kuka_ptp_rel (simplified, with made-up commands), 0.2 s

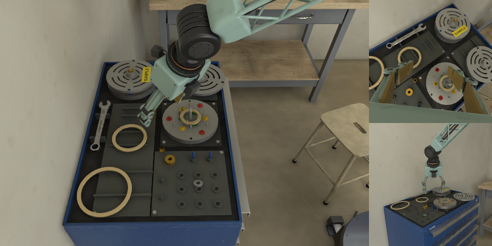R joints 6 48 75 -22 41 52, 1049 -186 102, 28 -28 -92, -69 -73 1, 120. Torso joints 163. Camera 991 469 763, -1 -67 -74, -100 1 0

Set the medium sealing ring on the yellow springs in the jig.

PTP_REL {A1 -0.11, A2 4.55, A3 -11.19, A4 6.42, A5 9.12, A6 -6.10}
